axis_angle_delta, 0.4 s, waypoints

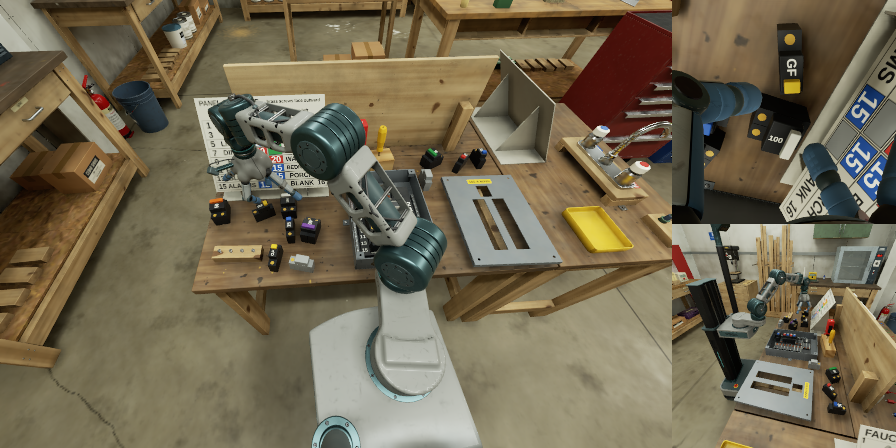R 576 293 143, 6 -3 -100, 88 -47 7, 52, tips 0 -36 157, 124 0 138, 0 36 157, -124 0 138. Base. Head -9 55. Camera 11 152 736, 56 -9 -82, -16 -99 0

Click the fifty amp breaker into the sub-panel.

position: 2.7 13.8 -0.6; rotation: 0.16 -0.10 0.98 26.7; gripper: 5.2; thumb: 0.0 0.1 0.0; index: 0.0 0.0 0.0; middle: 0.0 -0.1 0.0; ring: 0.1 0.0 0.0
base: 0.0 0.0 0.0
